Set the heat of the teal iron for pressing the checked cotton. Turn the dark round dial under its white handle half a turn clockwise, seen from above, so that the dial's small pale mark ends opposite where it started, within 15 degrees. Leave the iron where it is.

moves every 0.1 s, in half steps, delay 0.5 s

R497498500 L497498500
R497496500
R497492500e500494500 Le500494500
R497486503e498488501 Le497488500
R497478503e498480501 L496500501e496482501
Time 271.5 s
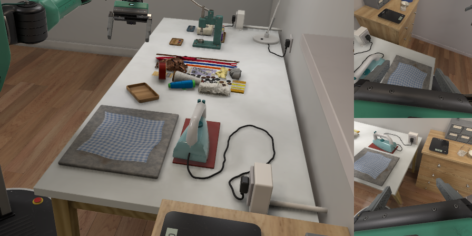C531 R384608433580559508524479405110e291643389 L466602539498561421400496500110e404589649

R496472501e498474501 Le496478501
R497468500e500470500 Le496474501
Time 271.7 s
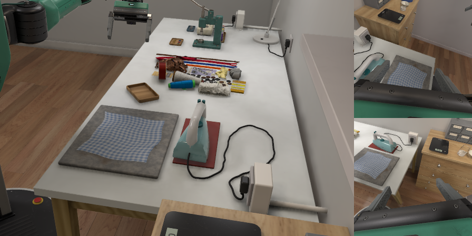C531 R384608433580559508524480405110e291643389 L466602539498561421400496500110e404589649

R497464500e500466500 Le496468501
R497460500e500462500 Le496466501
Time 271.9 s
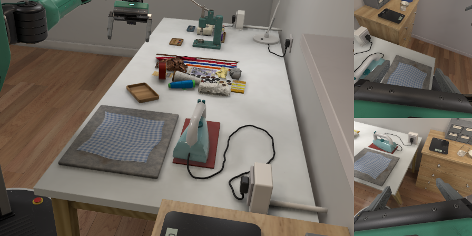C531 R384607433580559508524480405110e291643389 L466602538498561421400496500110e404589649

R497456500e500458500 Le496464501
R496456501e500458500 L497498500e497464500
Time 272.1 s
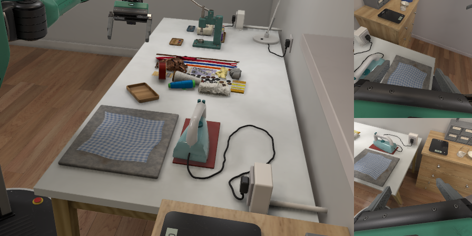C531 R384604434580559508525480405110e291640389 L466602539498561421400496500110e404587649

R496456501e500458500 Le498464501
R497458500e498460501 L498496501e498464501
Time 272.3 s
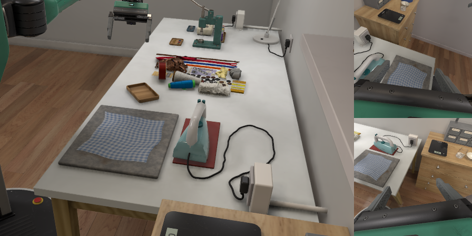C531 R384601434580559508524480405110e291637389 L466602539498561421400496500110e403584649

R498460501e498462501 Le498464501
R497464503e498466501 Le500466500
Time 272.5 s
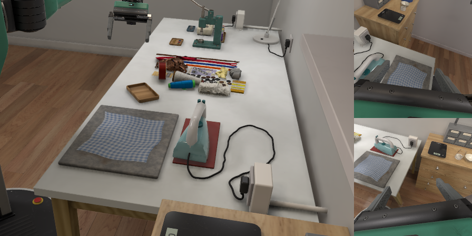C531 R384596433580559508524480405110e291633389 L466602539498561421400496500110e403581649

R496468501e498470501 Le500472500
R497474500e497476500 L497496500e500478500
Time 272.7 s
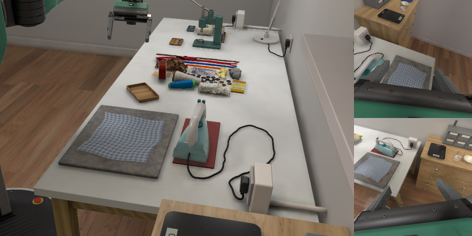C531 R384591433580559508524480405110e291626389 L466603538498561421400496500110e402575649

R497480500e499482498 Le502482499
R497486500e503488500 L496496501500500500500
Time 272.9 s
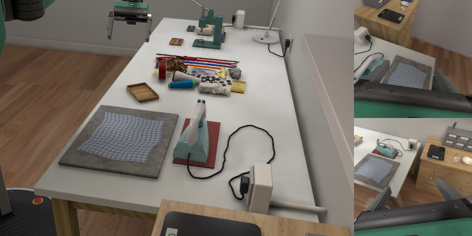C531 R384586433580559508524480405110e291622389 L466602539498561421400496500110e402571649

Re500494500
hold
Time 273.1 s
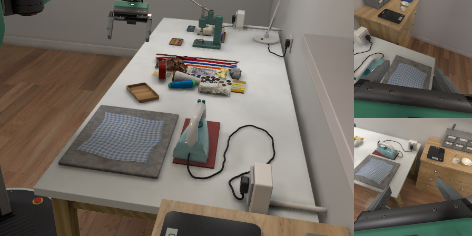C531 R384583434580559508525480405110e291619390 L466602539498561421400496500110e402568649

R496498501 L497498500
hold
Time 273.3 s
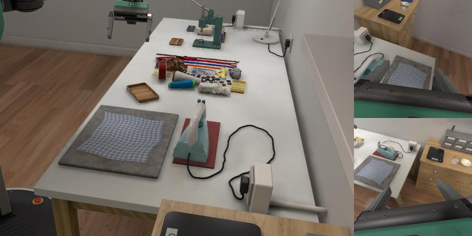C531 R384581434580559508525480405110e291616389 L466602539498561421400496500110e402566649

hold
L512510498496492498500
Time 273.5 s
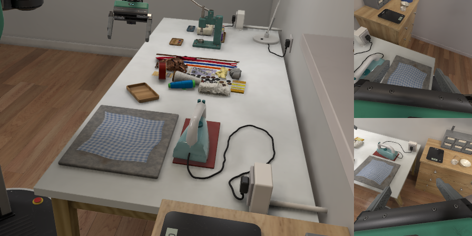C531 R384580433580559508525480405110e291616389 L466602539498561421400496500110e402566649

L525526495492484499500
L539544493487474500500
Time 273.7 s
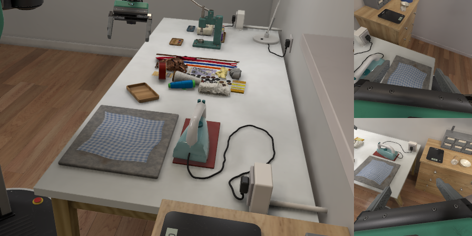C531 R384580433580559508525480405110e291616389 L466602539498561421400496500110e402566649

L550554492484466500500
L556558492484464500500
L559560492484464500500
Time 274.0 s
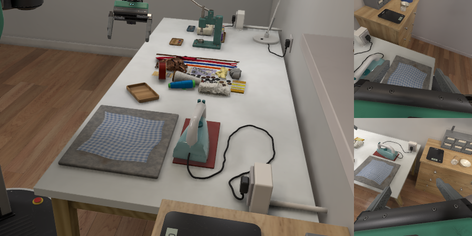C531 R384580433580559508524480405110e291616389 L466602539498561421400496500110e402566649

L559562492484462500500
L562562493486462502500
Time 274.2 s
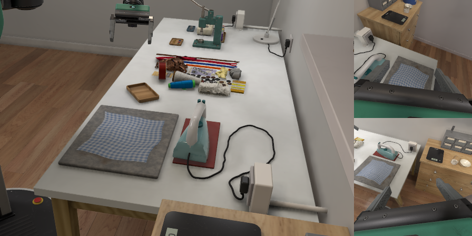C531 R384580433580559508524480405110e291616389 L469605538502559419400496495110e402567649

L560562491490462501500
L561564488492460499460
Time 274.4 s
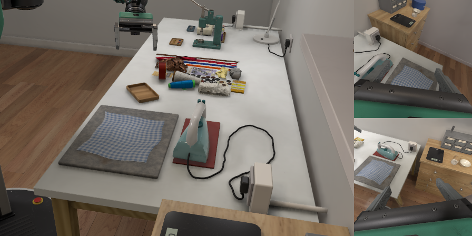C531 R384580434580559508524480405110e291616389 L474611537512554417402495483110e403569649

L557562486494460500460
L554558483497460500460
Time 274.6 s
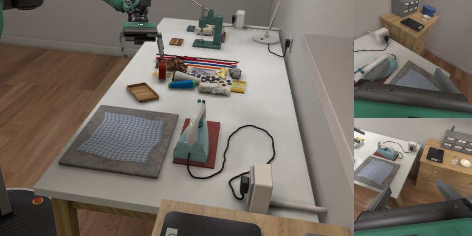C531 R384580434580559508524480405110e291616389 L481618536523549416405494471110e405571649

L546552483502460499471
L538546483504460499500
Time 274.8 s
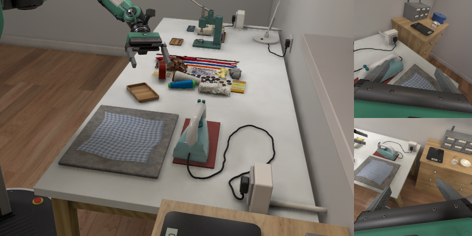C531 R384580434580559508524480405110e291616389 L489627535537544418411491455110e412573647

L527538485507460499500
L517528489507460499500
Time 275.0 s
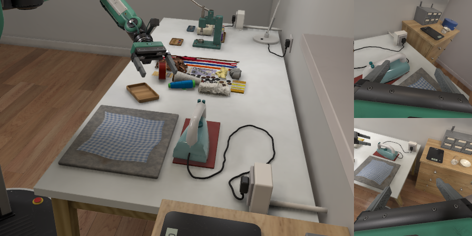C531 R384580434580559508524480405110e291616389 L494632534545542421416490446102e416572645

L505520493507460499500
L499514496507460502500
